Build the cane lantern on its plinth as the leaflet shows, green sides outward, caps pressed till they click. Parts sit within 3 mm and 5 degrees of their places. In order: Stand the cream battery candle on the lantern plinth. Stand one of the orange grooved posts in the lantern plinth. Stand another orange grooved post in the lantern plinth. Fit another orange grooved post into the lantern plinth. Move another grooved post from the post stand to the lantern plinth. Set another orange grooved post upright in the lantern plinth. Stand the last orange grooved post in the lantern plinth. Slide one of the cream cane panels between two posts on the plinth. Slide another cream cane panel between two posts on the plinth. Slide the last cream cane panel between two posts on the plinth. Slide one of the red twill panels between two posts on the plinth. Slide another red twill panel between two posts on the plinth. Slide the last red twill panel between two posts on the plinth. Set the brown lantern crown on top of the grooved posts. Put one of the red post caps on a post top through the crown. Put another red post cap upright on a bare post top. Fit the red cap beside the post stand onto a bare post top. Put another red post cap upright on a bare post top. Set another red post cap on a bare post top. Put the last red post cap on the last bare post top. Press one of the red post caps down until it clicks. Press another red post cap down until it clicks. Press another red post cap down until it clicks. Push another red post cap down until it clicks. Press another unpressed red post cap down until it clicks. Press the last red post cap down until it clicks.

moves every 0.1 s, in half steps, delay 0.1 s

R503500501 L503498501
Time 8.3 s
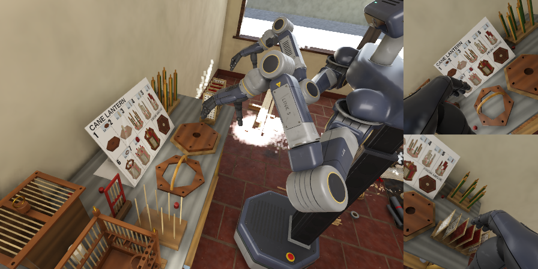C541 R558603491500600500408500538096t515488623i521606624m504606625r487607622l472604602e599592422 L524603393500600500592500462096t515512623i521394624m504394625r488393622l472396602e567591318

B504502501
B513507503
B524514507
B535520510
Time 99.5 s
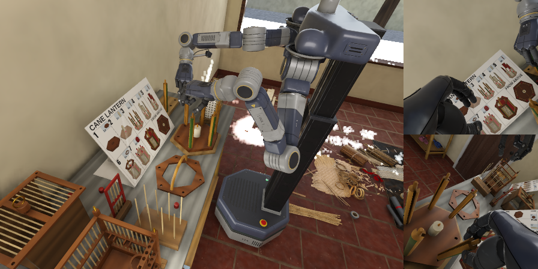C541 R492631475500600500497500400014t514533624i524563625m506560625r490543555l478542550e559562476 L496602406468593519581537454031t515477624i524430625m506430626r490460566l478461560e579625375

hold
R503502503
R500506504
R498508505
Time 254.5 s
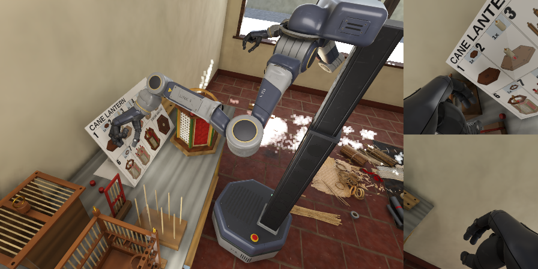C541 R576602571467593514413464533019t515530624i524564626m507564625r490540566l478539559e680594525 L444633383501593462600499500029t514476625i523431626m506431626r490460566l479461559e533589355

L471602436496472502500e488524529
L473598437496476502500e483518531
L478586448498482501500
L483570460498486501500
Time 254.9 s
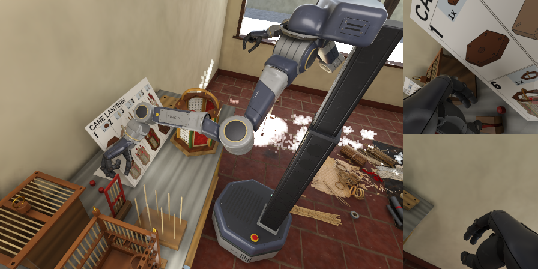C541 R576602571467593514413464533019t515530624i524564626m507564625r490540566l478539559e680595525 L437657368510592461597499523029t514476625i523431626m506431626r490460566l479461559e530595362

L490552476
L494534492499498503500
L498516501
hold
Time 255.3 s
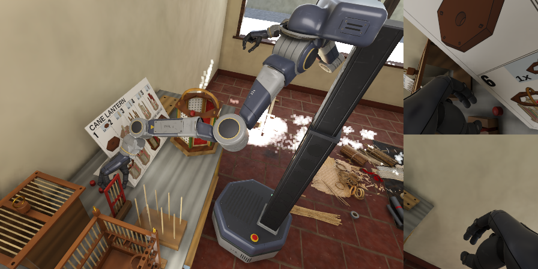C541 R576602571467593514413464533019t515530624i524564626m507564625r490540566l478539559e680595525 L436666364511591461596500526029t514476625i523431626m506431626r490460566l479461559e528597366

hold
L503500501
hold
L502510499
L502532499
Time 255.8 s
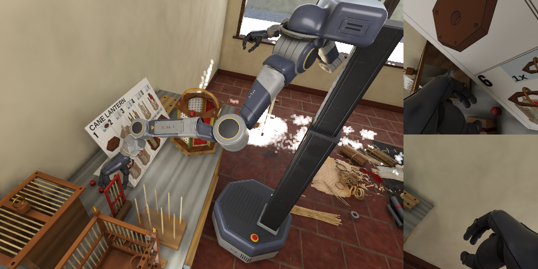C541 R576602571467593514413464533019t515530624i524564626m507564625r490540566l478539559e680595525 L436666364510591461597500526029t514476625i523431626m506431626r490460566l479461559e528597367

L502548499t501494500i500506500m500505500
L501554502
L503548501t500494500i500506500m500505500
L502536499t500495500i500506500m500506500
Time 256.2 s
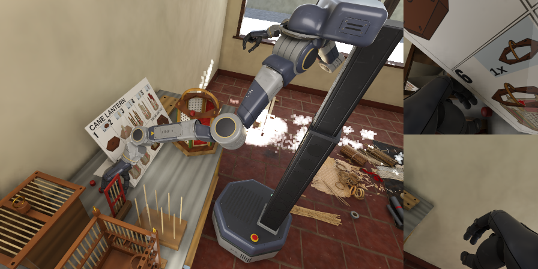C541 R576602571467593514413464533019t515530624i524564626m507564625r490540566l478539559e680595525 L436677365511591461597500526020t515471625i523436626m506435626r490460566l479461559e526600372

L502520499t500495500i500506500m500505500
Lt500495500i500506500m500506500
Lt500498499i500502499m500502499
Lt501494498i500503499m500504498r500500499
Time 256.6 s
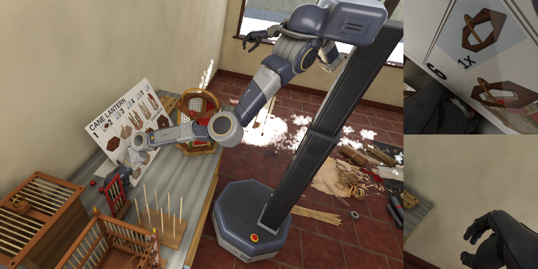C541 R576602571467593514413464533019t515530624i524564626m507564625r490540566l478539559e680595525 L436681365510591461597500526012t515468625i524441626m506439626r490460566l479461559e525600373

Lt501489496i499504498m500505497r500500497l500500498
Lt502487496i499505498m500506497
Lr500500497l501500497
Lr500500497
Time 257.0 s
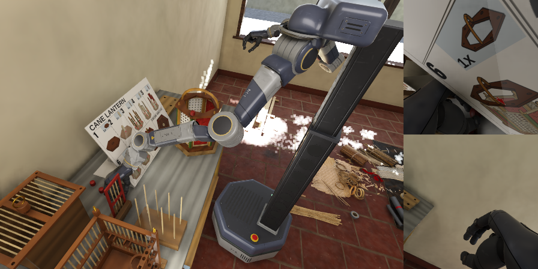C541 R576602571467593514413464533019t515530624i524564626m507564625r490540566l478539559e680595525 L436681365511591461597500526011t515467624i524442625m506440625r490460563l479461556e525600373

Lt501492498i499503499m500504498r500500497l501499498
L502488499r500500497l500500498e498492490
L502468499r500500497l500500498
L501440497500502500500l500500498
L502414499500506500500
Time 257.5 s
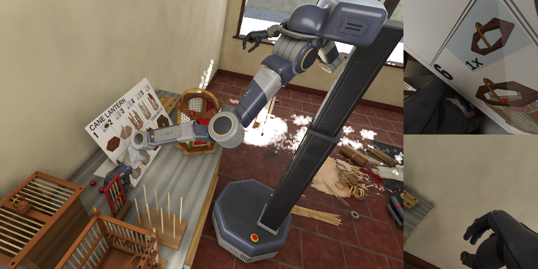C541 R576602571467593514413464533019t515530624i524564626m507564625r490540566l478539559e680595525 L436676365510591461597500526011t515467624i524442625m506440625r490460559l479460554e527598369

L504392498500508500500r500499498l500499498
L504376498500512500500t501490497i499504498m500505498e516466450
L502368499500514500500t501489496i499505498e509456450
L502368499500514500500t501488496m500506498r500499499l500499499e505454456
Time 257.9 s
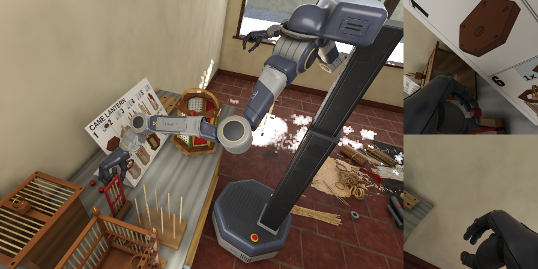C541 R576602571467593514413464533019t515530624i524564626m507564625r490540566l478539559e680594525 L436652364507591460598501518011t515467624i523442625m506440625r490459557l478459552e531592358

L503370503501518497500e503454462
L508368509501520497500r499498499e500450465
L517374525500522500500t500490497e500452470
L527384547500524500500e498454475
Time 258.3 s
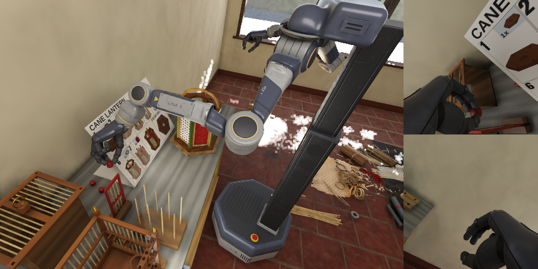C541 R576602571467593514413464533019t515530624i524564626m507564625r490540566l478539559e680594525 L437624366501591459600501505010t516466624i524442625m506440625r490458556l478458551e532582350

L539404571499528498500
L550428592499530498500
L559456608502530499500e494492501
L562480615502532499500e492500506
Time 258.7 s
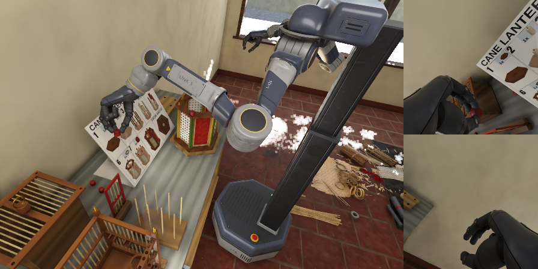C541 R576602571467593514413464533019t515530624i524564626m507564625r490540566l478539559e680595525 L445605383492591459599501483010t515466624i523443625m506440625r490457556l478458551e532577348

L563494617500532500500e484504513
L563498617500532500500e476506521
L563500617501532497500e470506526
L563500617501532497500e462504533
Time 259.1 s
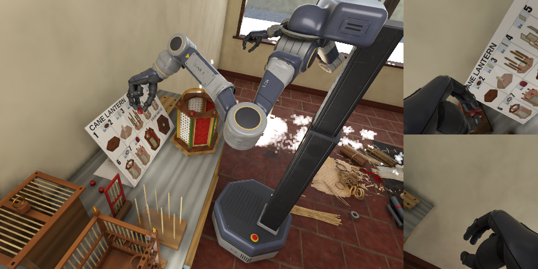C541 R576602571467593514413464533019t515530624i524564626m507564625r490540566l478539559e680595525 L458604408483591462592501460010t515466624i523443625m506440625r490457556l478458551e527578352

L562500615502528499500t500492498i500503499e456504540
L562498615500526500500t500493499m500505498e447500553
L564498614500526500500e443498565
L564500614502524499500i499502500e443494574
